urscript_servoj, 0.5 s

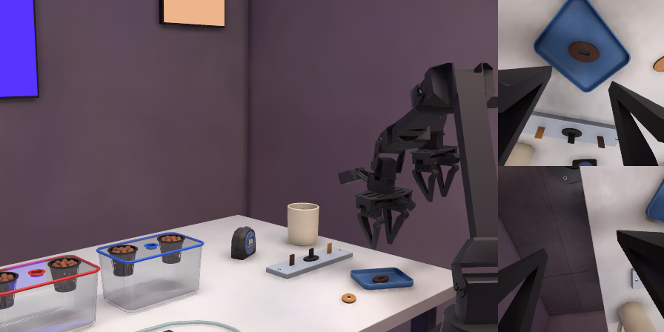R joints 54 35 56 2 91 59, 353 -48 163, -5 -1 -100, 7 100 -1, 66. L joints 46 25 87 -3 65 39, 390 139 88, 7 0 -100, 14 99 1, 54. Camera -175 1280 446, 62 -77 -16, -78 -63 1
servoj([0.9511, 0.6124, 0.9757, 0.0331, 1.5895, 1.0230]) # right
rq_move(0) # right
servoj([0.8063, 0.4378, 1.5258, -0.0503, 1.1320, 0.6840]) # left
rq_move(45) # left

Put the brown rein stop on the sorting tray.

servoj([0.8063, 0.4218, 1.5044, -0.0495, 1.1703, 0.6825]) # left
